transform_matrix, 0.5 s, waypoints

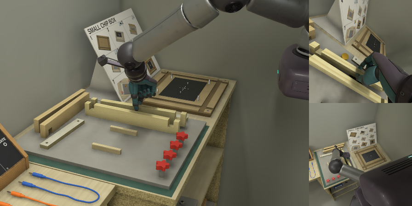R 578 73 65, 0 -1 -100, 2 -100 1, 4, tips 15 33 124, 16 61 125, 6 44 71, -10 40 63, -21 39 57. Base. Camera 134 1230 630, 29 -87 -41, -94 -34 4
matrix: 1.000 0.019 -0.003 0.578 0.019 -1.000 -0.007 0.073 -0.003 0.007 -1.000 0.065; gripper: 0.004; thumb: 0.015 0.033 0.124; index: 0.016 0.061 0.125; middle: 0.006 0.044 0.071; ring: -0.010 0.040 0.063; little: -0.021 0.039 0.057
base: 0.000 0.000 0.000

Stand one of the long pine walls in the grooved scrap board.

matrix: 0.940 0.341 -0.018 0.589 0.342 -0.939 0.049 0.005 -0.001 -0.052 -0.999 0.120; gripper: 0.000; thumb: 0.016 0.044 0.120; index: 0.017 0.051 0.121; middle: 0.006 0.044 0.066; ring: -0.010 0.041 0.058; little: -0.021 0.040 0.053
